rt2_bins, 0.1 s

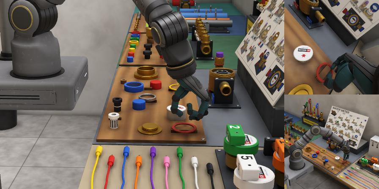R 457 -258 861, -32 2 -95, 94 8 -32, 7, tips 15 26 91, 15 53 92, 5 36 62. Base. Camera 389 -1261 1264, -3 95 -32, 100 3 0

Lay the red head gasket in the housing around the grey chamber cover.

0 128 127 128 125 126 114 236 128 128 128 128 128 128 128 128 128 128 128 128
